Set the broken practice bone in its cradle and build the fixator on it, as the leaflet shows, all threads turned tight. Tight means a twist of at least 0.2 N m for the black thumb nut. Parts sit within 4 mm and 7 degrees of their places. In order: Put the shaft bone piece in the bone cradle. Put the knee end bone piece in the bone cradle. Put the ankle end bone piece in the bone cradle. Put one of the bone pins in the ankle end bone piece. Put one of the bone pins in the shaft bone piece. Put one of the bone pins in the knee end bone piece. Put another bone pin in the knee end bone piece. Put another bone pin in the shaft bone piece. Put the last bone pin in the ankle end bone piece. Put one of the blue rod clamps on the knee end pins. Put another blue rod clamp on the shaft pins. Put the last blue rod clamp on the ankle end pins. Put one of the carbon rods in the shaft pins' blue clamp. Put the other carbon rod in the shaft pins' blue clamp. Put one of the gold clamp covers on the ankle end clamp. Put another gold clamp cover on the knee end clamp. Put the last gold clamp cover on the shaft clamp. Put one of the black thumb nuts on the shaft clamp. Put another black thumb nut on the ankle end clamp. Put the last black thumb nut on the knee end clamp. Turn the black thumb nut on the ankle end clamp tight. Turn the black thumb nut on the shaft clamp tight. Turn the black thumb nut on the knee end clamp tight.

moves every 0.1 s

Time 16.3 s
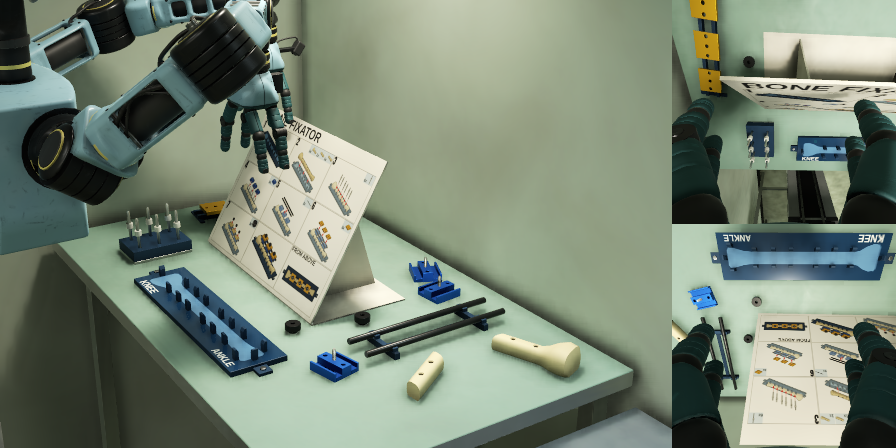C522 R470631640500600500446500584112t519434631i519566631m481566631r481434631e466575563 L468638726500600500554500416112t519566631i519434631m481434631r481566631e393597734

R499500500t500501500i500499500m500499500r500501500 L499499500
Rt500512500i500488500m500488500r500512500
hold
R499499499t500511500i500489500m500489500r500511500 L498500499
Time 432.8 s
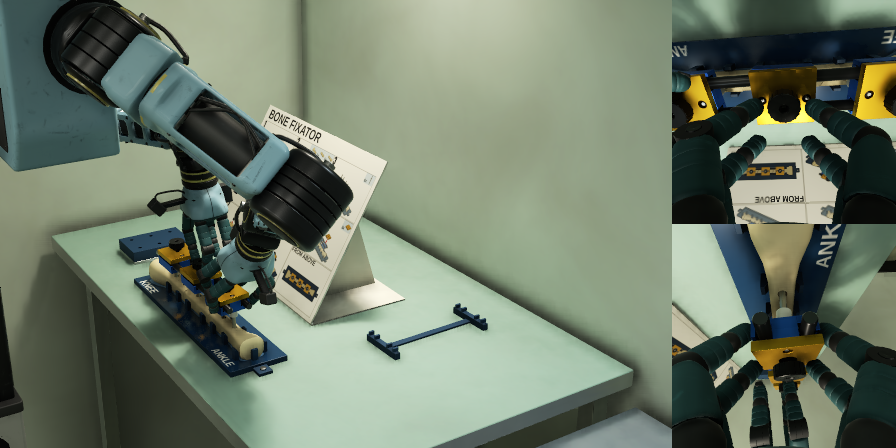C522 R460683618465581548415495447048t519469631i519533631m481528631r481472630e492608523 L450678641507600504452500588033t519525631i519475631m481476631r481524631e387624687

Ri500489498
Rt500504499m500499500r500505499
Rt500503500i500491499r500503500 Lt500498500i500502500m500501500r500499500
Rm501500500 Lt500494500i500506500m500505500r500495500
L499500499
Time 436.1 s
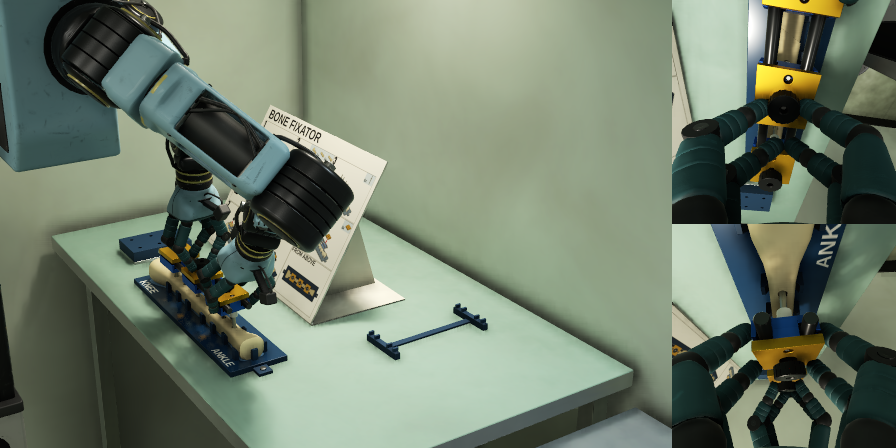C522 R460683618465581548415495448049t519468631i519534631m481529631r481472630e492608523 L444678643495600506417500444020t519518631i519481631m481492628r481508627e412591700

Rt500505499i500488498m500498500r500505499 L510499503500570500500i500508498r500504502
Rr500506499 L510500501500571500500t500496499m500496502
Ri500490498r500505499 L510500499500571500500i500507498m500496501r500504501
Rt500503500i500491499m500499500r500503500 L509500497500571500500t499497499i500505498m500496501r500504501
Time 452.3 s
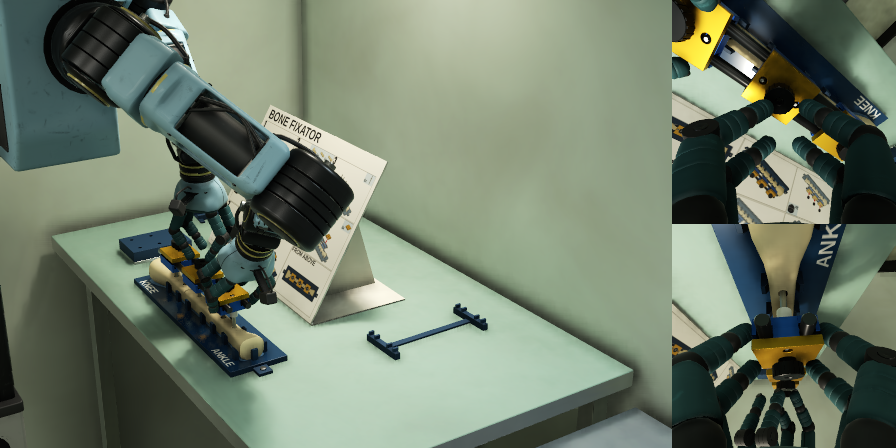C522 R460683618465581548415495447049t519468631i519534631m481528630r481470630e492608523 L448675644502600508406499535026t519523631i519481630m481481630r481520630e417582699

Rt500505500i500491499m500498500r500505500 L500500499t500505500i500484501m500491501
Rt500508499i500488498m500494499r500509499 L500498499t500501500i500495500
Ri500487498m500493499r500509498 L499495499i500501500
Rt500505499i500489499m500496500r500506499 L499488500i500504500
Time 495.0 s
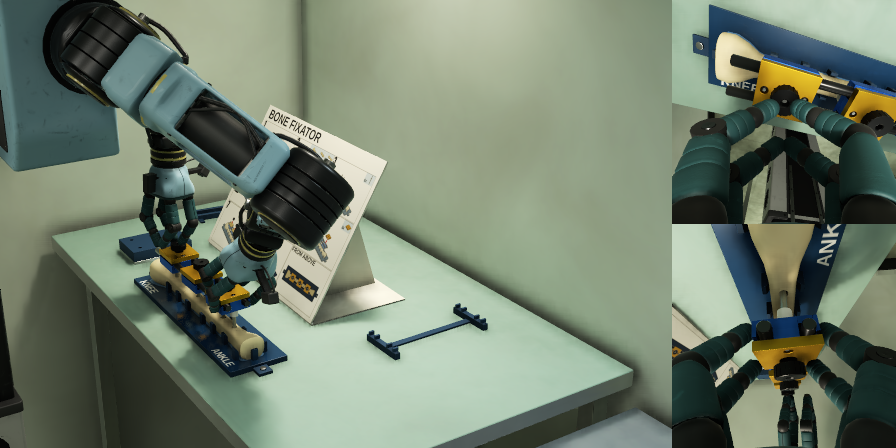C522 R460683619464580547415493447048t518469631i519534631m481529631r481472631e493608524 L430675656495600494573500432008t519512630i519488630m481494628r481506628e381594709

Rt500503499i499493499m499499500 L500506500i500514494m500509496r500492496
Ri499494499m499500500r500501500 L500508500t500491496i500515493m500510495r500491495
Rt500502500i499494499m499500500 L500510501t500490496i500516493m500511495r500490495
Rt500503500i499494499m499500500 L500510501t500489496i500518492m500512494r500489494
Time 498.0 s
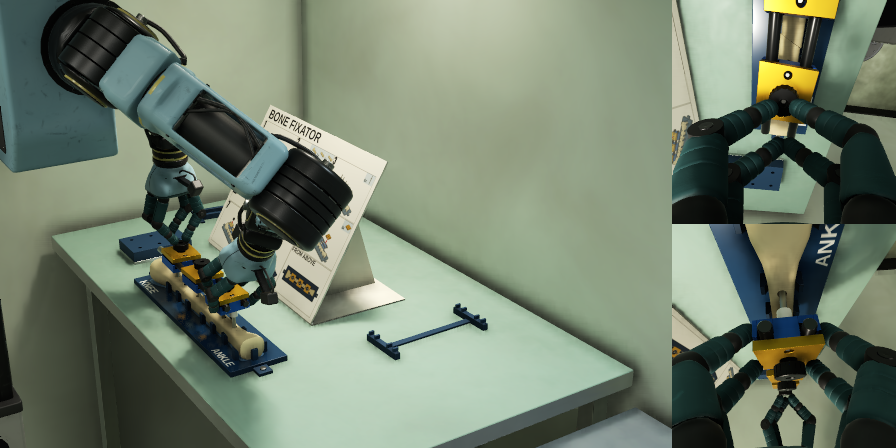C522 R460683618464580547415493448048t518470631i519534631m481528631r481472631e493608524 L432676663498600505419501441008t520512628i519487629m481495628r481505628e386587710

Rt500502500i499493499m499500500r500500501 L498513502502519503500
Ri499494499m499500500
Rt500501500i499494499m499501500r500499500
Ri499495500
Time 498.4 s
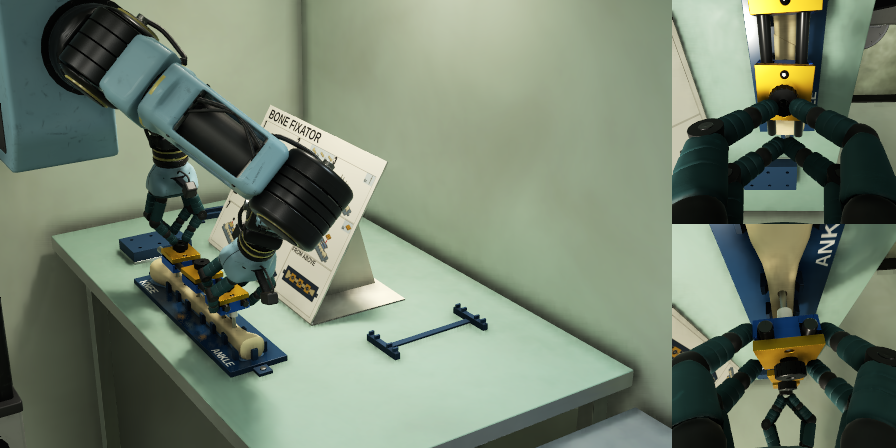C522 R460683618464580547415493448049t518469631i519535631m481529631r481471631e493608524 L432676663498600506413501451008t520512628i519487629m481495628r481505628e387586710

Ri499495500
Rt500502500i499494500r500501500
Rt500503500i499491499m499498500r500503500 L497513501501511503500e510501498
Ri499491499m499497500 L499513503501526503500
Ri499491499m499498500 L500513503502532503500
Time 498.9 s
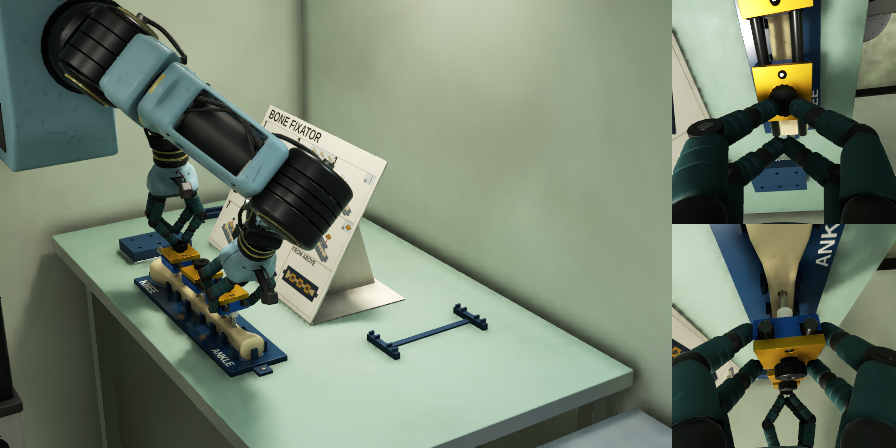C522 R460683618464580547415493448049t518470631i519535632m481529631r481472631e493608524 L432676664499600506407501464008t520512628i519488629m481495628r481505628e387585710

Ri499492499m499499500r500500499 L499513503502525503500
Rt500501500i499493499m499500500r500499500
Ri499494499m499501500
Ri499494499r500499500
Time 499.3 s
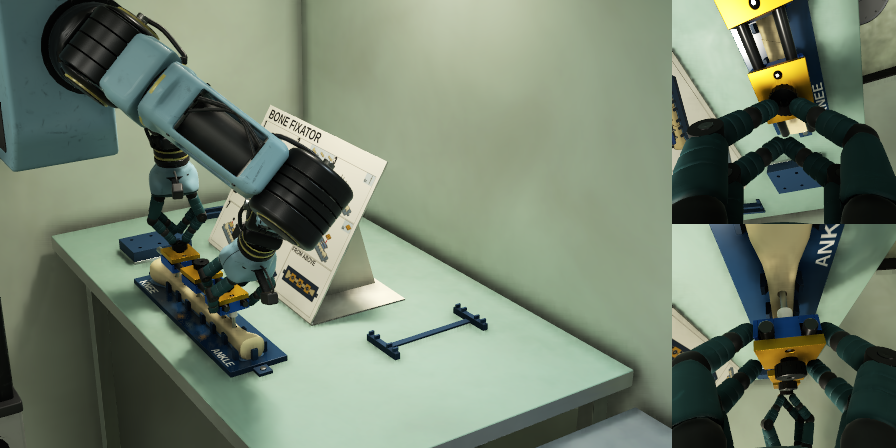C522 R460683618464580547415493448049t518470631i519535632m481529631r481471631e493608524 L433676664500600506403501478008t521512629i519488629m481495628r481505628e388584711

Ri499494499
Ri499494499m500501500r500499500 L496513501502505502500
L498513502502518502500
L500513503502532502500
L501513503502530502500
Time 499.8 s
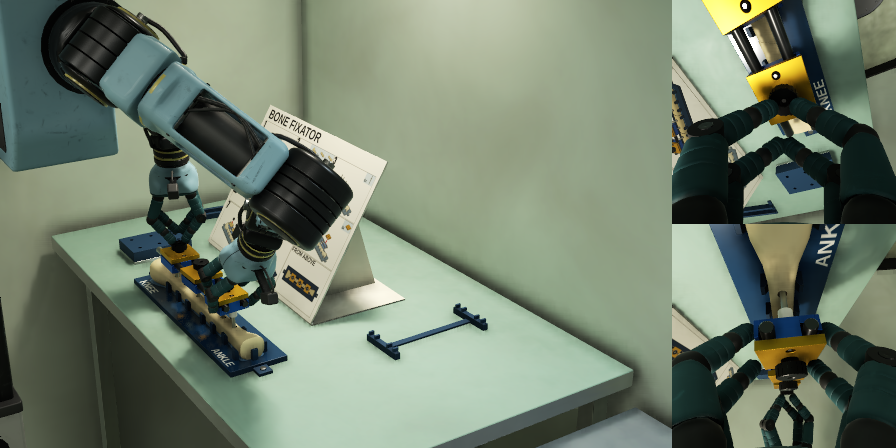C522 R460683618464580547415493448049t518470631i519535631m481530631r481471631e493608524 L434676664501600506400502492008t521512629i519488629m481495628r481505628e389583711

L499513503502520502500
Rm500499500
Ri499493499
Ri499493499
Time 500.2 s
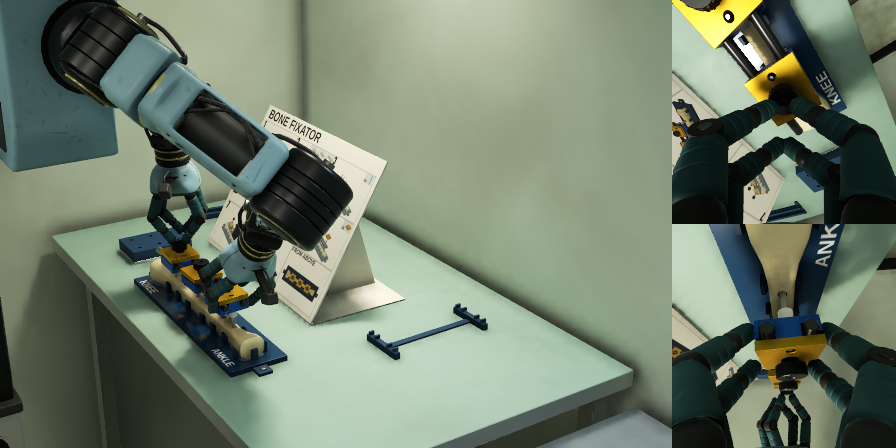C522 R460683618464580548415493448049t518470631i519535631m481529631r481471631e493608524 L434676664502600506400502507008t521512628i519487629m481495628r481505628e389583711

Ri499493499
Ri499493499m499500500 L496512502t498482491i500530482m500522485r500478485
L496510502t499494498i500514494m500506496r500494496
Rm500501500 L496508502t497509502i500494501m500486502r500514502
L497505502t497515503i500486502m500478503r500522503
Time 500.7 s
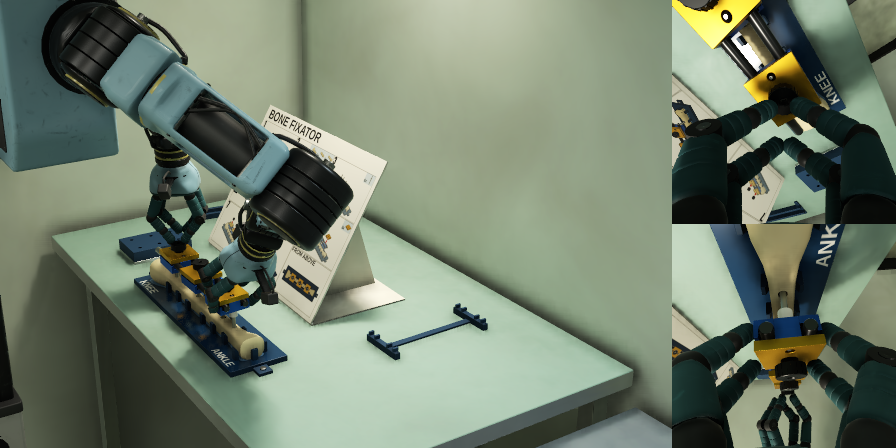C522 R460683618464580548415493448049t518470631i519535631m481529631r481471631e493608524 L434676664502600506400501508009t521513628i519487628m481490628r481509628e389583711

L497502502t497518503i500483502
Ri499494500 L498499502t498518503i500481503
Ri499494500m499500500r500501500 L498498500t499505501i500483503r500506501
R499501499t500502499i499493499 Lt500499500i500486503
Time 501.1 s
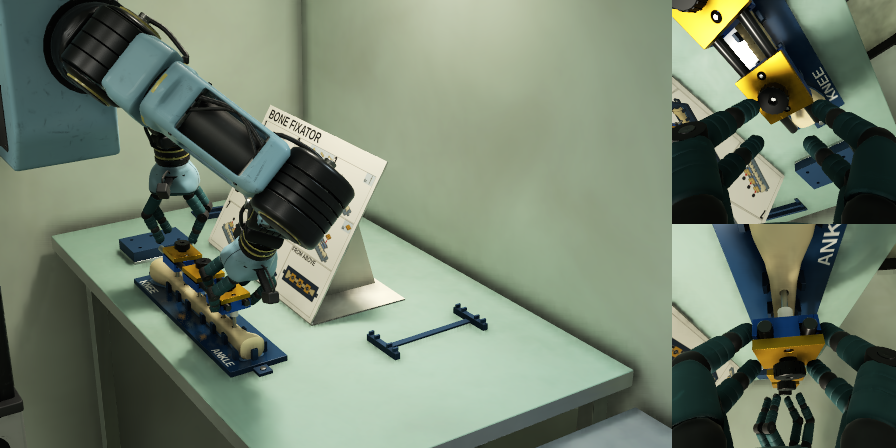C522 R461683619464580547415493448049t518469631i519534631m481529630r481471631e493608524 L434675665501600507400500509044t518530632i519470631m481473631r481526631e389582711

Ri499494499 Li500495501
Ri499494499 L499499499i500504500
Rt500503499i499493499m500499500r500502499 Li500506499
Rt500505499i499491499m500497500r500504499 Li500506499
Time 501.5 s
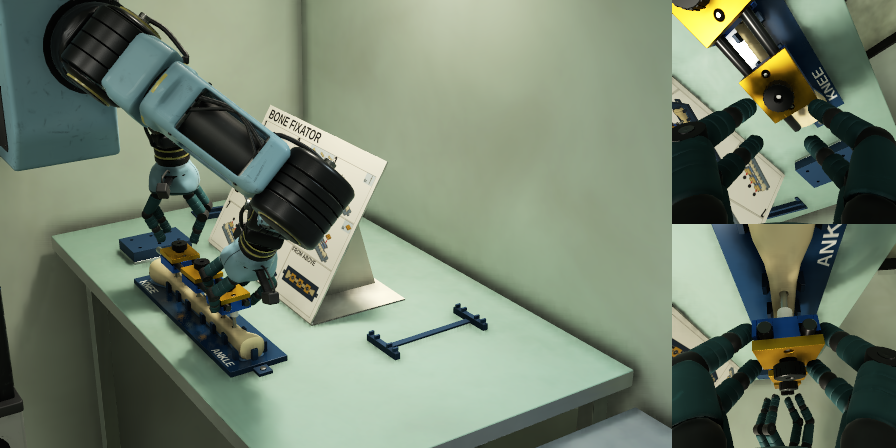C522 R461683619464580547415493447049t518469631i519534631m481529630r481471631e493608524 L434675665501600508400500509041t518528631i519470631m481473631r481527631e390582711

Ri499490499m499496500r500505499
Ri499489499 Li500502500
Ri499490499r500504500 L500501499t500499500i500500501r500499500
Rt500504500i499491499m499498500r500503500 L502502497t500496499i500505499m500506499r500494499
Ri499492499r500502500 L504504495t500499500i500501500m500501500r500499500
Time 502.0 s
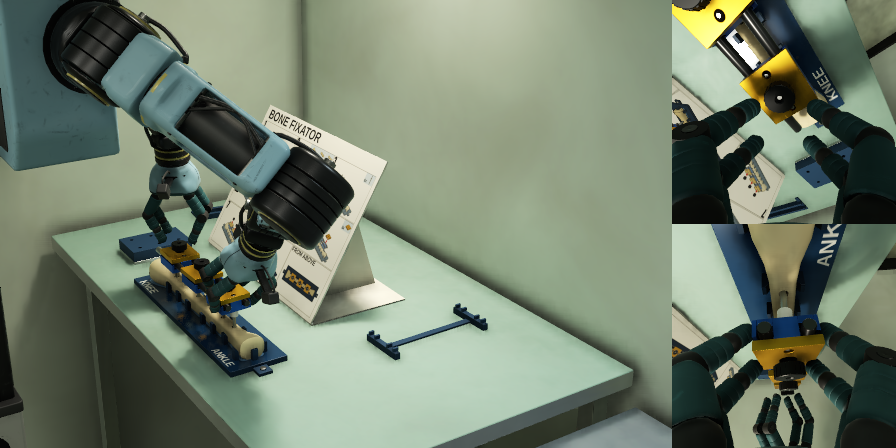C522 R460683619464580547415493447048t518469631i519534631m481528631r481472631e493608524 L434675665501600508400500509036t518526631i519474631m481475631r481525631e390582711

Rt500503500i499493499m499499500r500501500 L504506495i500501500
Ri499494499m499500500 L502507497t500501500
Rt500502500i499494499m499501500r499500500 L500506499
Ri499495499r500499500 L499504500
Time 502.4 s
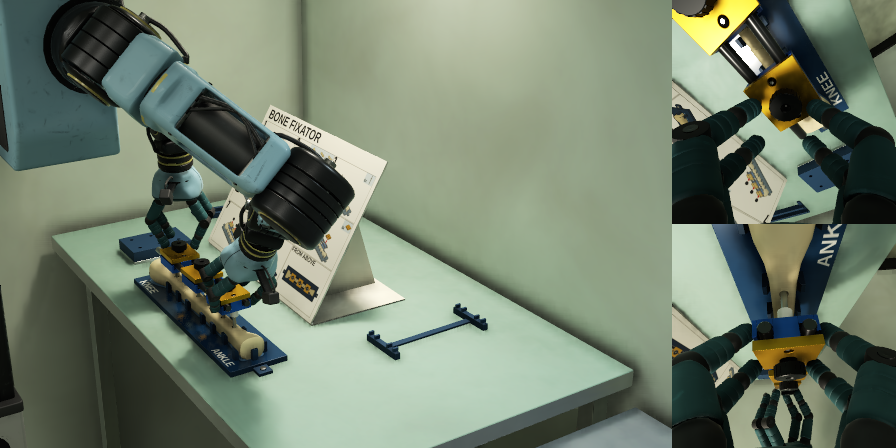C522 R461683619464580547415492447049t518469631i519534631m481529631r481471631e493608524 L435677664501600508400500509036t518526631i519474631m481474631r481525631e392584710

Ri499495500
Ri499494500r500501500
Rt500503499i499493499m499499500r500502499 L500501499
Rt500504499i499492499m499499500r500503499
Rt500503500i499492499m499499500r500502500
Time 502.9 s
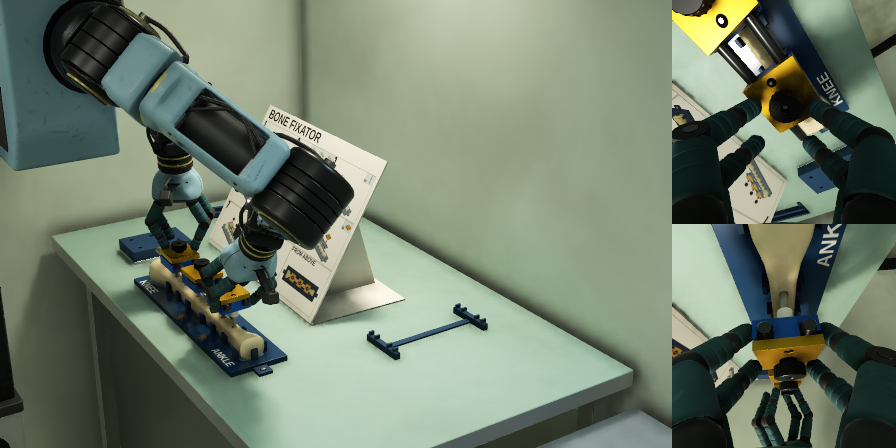C522 R461683619464580547415493448048t518469631i519534631m481529630r481472630e493608524 L435678664501600508400500509036t518526631i519474631m481474631r481526631e392584710

Ri499492499m499499500
Ri499492499m499499500 Lt500495500i500505500m500504500r500495500
R499500500499500500500i499493499m499499500
Ri499494499m499500500r500501499 Li500505500m500504500r500495500
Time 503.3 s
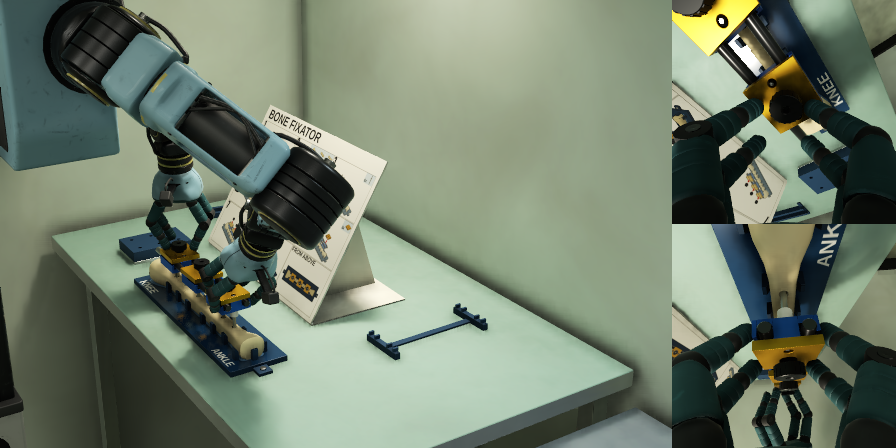C522 R460683619464580547415492448048t518469631i519534631m481528630r481472631e493608524 L435678664501600508400500509030t518523631i519477631m481477631r481523631e392584710

R499500500499500501500t500502500i499495500m499501501r500499500 Lt500496500i500505500m500504500r500495500
Ri499495499 Lt500496500i500505500m500504500r500496500
Ri499495499m500502500 Lt500498500i500501500m500502500r500499500
Ri499495499m500501500 Lt500492497i500514495m500513496r500487495
